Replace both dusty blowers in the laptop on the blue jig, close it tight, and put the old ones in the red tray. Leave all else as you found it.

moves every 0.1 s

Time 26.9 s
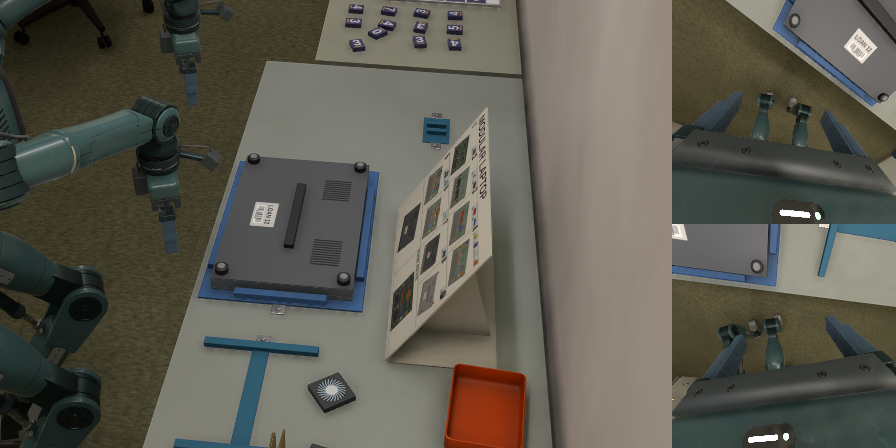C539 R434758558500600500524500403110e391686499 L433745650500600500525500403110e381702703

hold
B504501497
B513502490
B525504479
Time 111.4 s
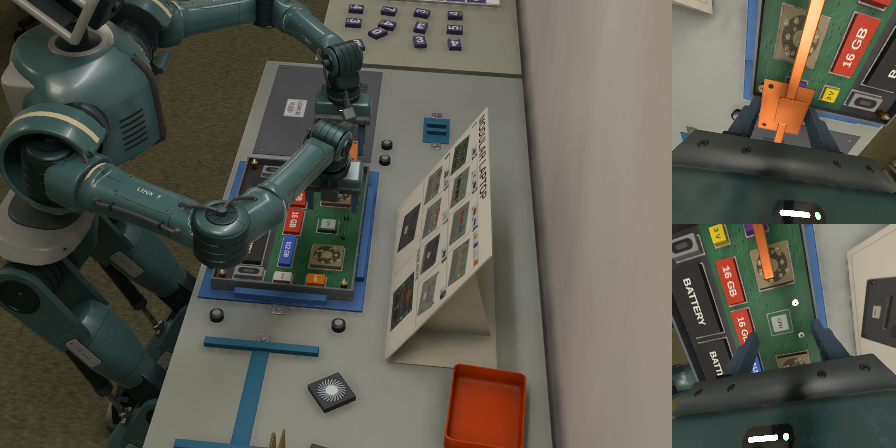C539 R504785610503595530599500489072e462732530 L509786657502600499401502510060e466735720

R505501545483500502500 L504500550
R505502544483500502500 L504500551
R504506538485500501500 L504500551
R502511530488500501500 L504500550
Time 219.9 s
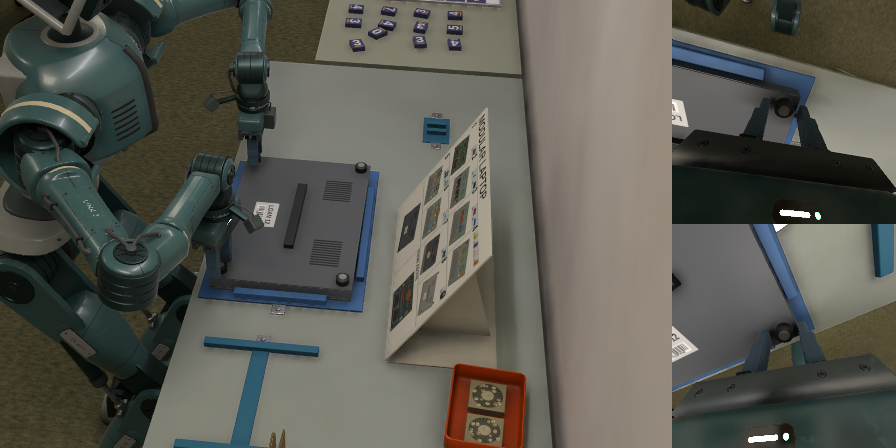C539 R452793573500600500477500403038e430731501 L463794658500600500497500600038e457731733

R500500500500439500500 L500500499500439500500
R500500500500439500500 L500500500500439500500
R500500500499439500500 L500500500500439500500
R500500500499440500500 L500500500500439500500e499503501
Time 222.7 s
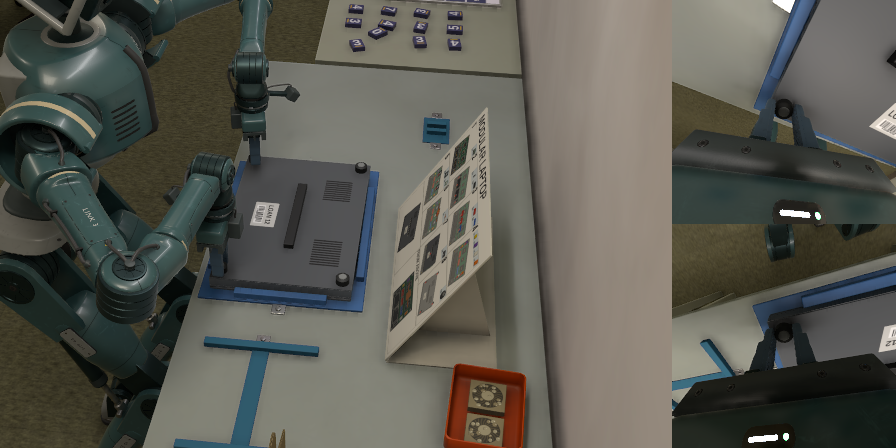C539 R452793573500600500525500597024e429738502 L463794658500600500501500400024e457727732

R500500500500561500500 L500500500500561500500
R500500500500560500500 L500500500500560500500
R500500500500561500500 L500500500501560500500
R500500500500561500500e500503501 L500500500501560500500e503495498
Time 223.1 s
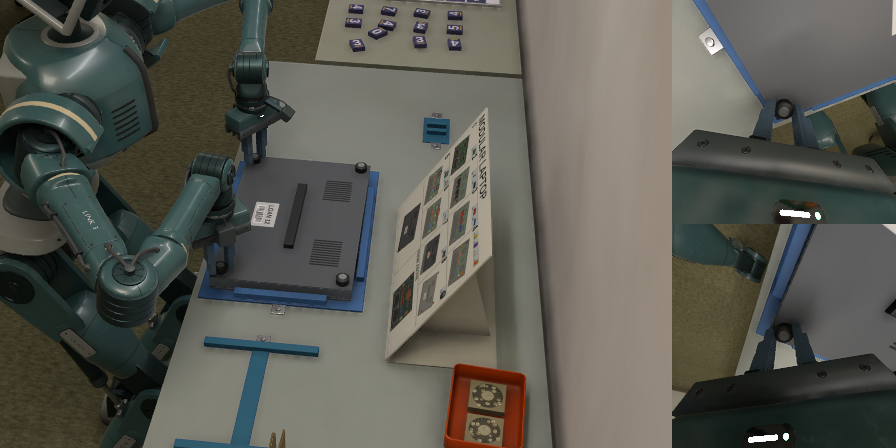C539 R452793573500600500591500541024e428740502 L463794658500600500423500437024e457725732

R500500500500556500500 L500500500500557500500
R500500500500536500500 L500500500500537500500
R500500500500513500500
hold
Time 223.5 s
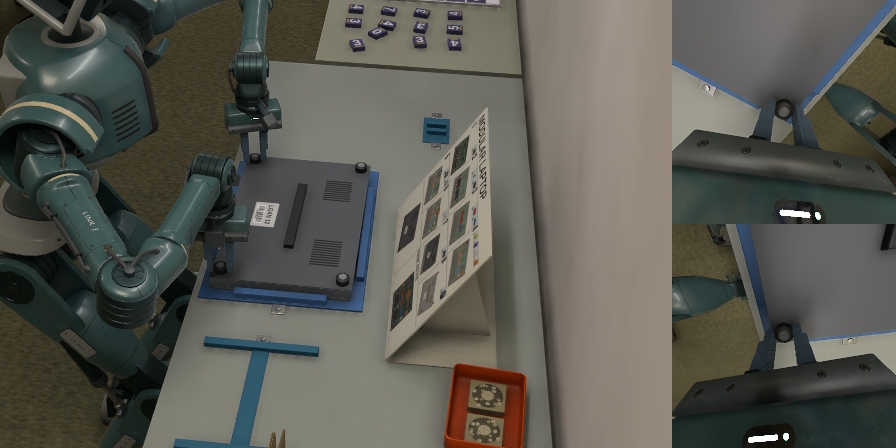C539 R452794573500600500600500499024e428741502 L463794658500600500403500475024e458724732

hold
R500500500500501500514 L501500500500501500513
R500500500500498500500 L501500500500498500500
R500500500500477500500 L500500500500477500500
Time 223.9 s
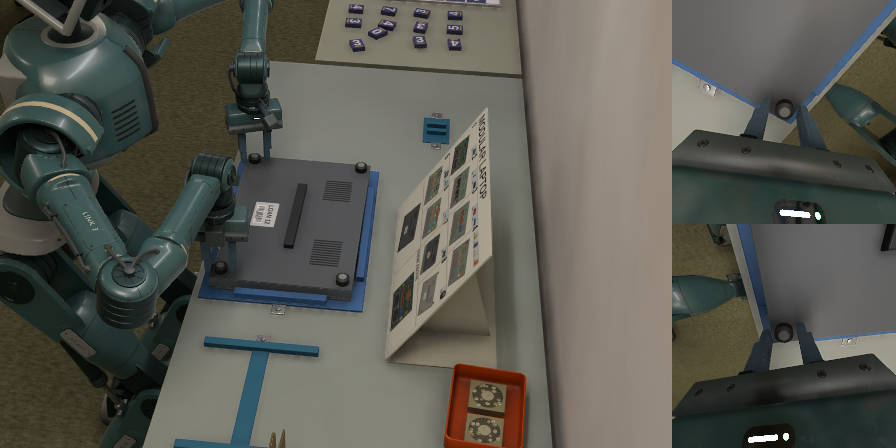C539 R452794573500600500600500503038e428741502 L463794658500600500404500471037e458724732

R500500500500453500500 L500500500500453500500
R500500500500441500500e502494501 L500500500500442500500e501501500
R500500500500440500500 L499501500500440500500
R500500500500439500500 L500500500500439500500
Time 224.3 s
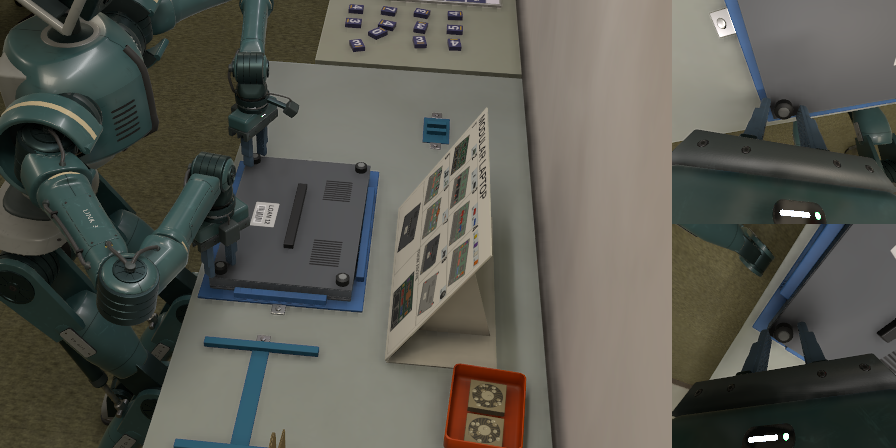C539 R452794573500600500563500577038e429739502 L463794658500600500459500409037e458725732

R500500500500439500500 L500500500500439500500
R501499500500440500500e501493499 L500500500500440500500e501501500
R500500500500440500500 L499500500500439500500
R500500500500440500500 L500500500499439500500
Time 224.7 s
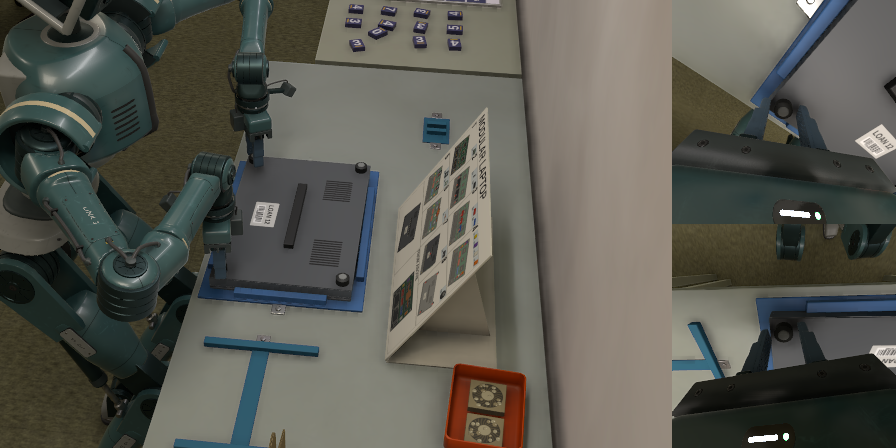C539 R452794573500600500479500598038e429737502 L463794658500600500546500411037e458726732

R500500500500439500500 L500500500499439500500
R500500500500439500500e501493500 L500500500500439500500e501502500
R500500500500439500500 L500500500500440500500
R500500500500440500500 L500500500500440500500
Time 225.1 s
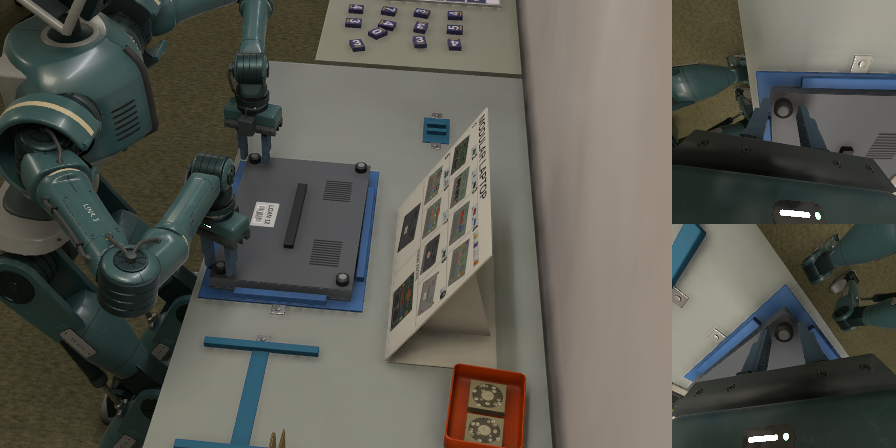C539 R452794573500600500410500545038e430735502 L463794658500600500598500480037e457728732

R500500500500439500500 L500500500500439500500
R500500500500439500500 L500500500500439500500e500502500
R500500500500440501500 L500500500500440500500
R500500500499439501500e503494501 L500500500500440500500
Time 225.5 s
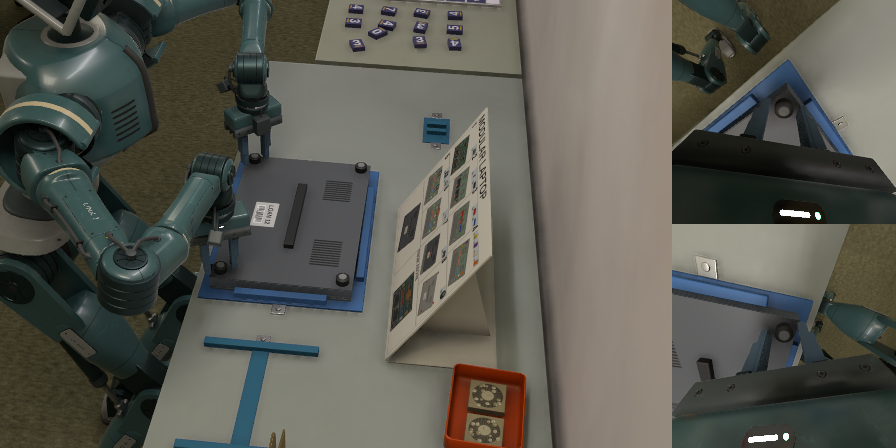C539 R452794573500600500410500457038e430733502 L463794658500600500576500565037e457730732

R500500500500439500500 L500500500500439500500
R500500500500440500500 L500500500500439500500
R500500500500439500500 L500500500500439500500e499502502
R500500500500439500500 L500500500500439500500
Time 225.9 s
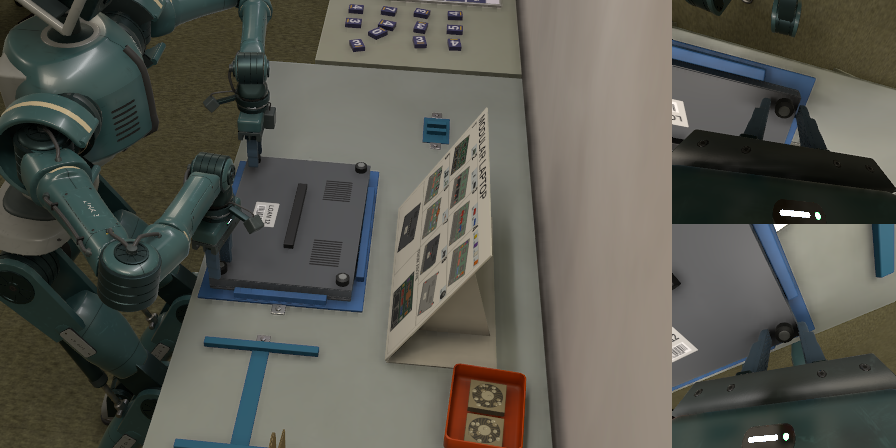C539 R452794573500600500478500403038e430732502 L463794658500600500497500600037e456732733

R500500500500439500500e501492500 L500500500500439500500
R500500500500440500500 L500500500500440500500
R500499500499439500500 L500500500500440500500
R500500500499439500500 L500500500500440500500e500502499
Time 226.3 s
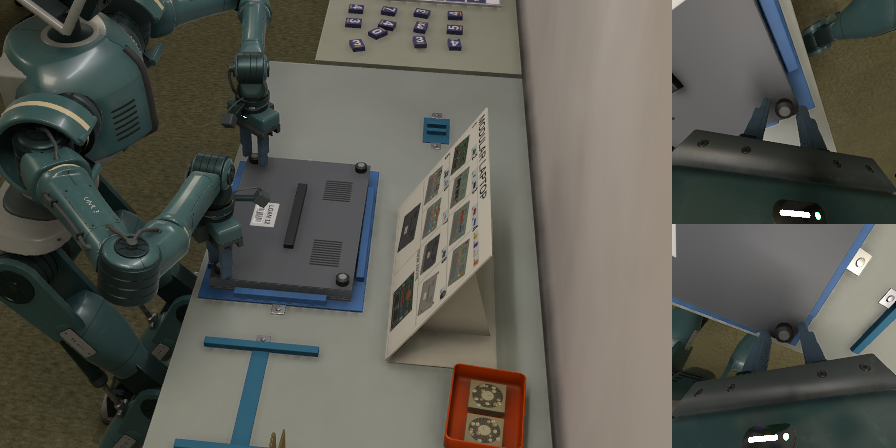C539 R452793573500600500562500422038e430729502 L463794658500600500420500560037e456734733

R500500500500443501483 L500500500500443500484
R500500500500463501500 L500500500500463500500
R500500500500489500500 L500500500500489500500
R500500500500522500500 L501500500500521500500
